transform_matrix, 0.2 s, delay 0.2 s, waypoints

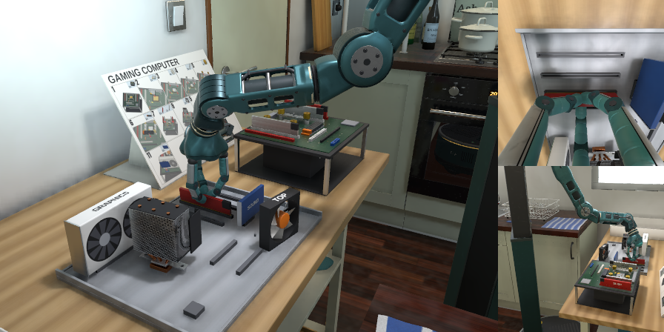R 519 -84 47, 0 0 -100, -48 88 0, 1, tips 0 -5 149, 6 3 152, -12 7 152. Base. Camera 434 757 488, -1 -91 -41, -100 1 0
matrix: -0.877 -0.480 -0.001 0.519 -0.480 0.877 0.001 -0.084 0.000 0.001 -1.000 0.047; gripper: 0.001; thumb: 0.000 -0.005 0.149; index: 0.006 0.003 0.152; middle: -0.012 0.007 0.152
base: 0.000 0.000 0.000

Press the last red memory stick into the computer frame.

matrix: -0.878 -0.478 0.005 0.520 -0.478 0.878 -0.001 -0.085 -0.004 -0.003 -1.000 0.047; gripper: 0.039; thumb: 0.000 0.018 0.131; index: -0.029 -0.017 0.115; middle: 0.027 -0.016 0.116
base: 0.001 0.000 0.000
